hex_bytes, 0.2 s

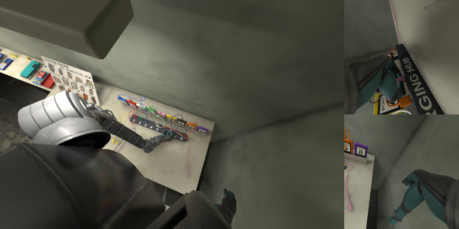R 231 713 -212, -1 100 -1, 80 1 60, 96, tips 15 -12 123, 21 106 124, 4 106 125, -13 107 122. L -9 925 187, 32 38 87, -95 5 32, 3, tips 15 -34 106, 18 -59 109, 6 -45 63, -10 -43 56. Base. Camera 971, 0 95 32, 100 0 0

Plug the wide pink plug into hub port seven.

80080080080080080000080080080080080080080080080080080080080C7FB8018337EA812FFF800800800800800800800800800800800800800800800
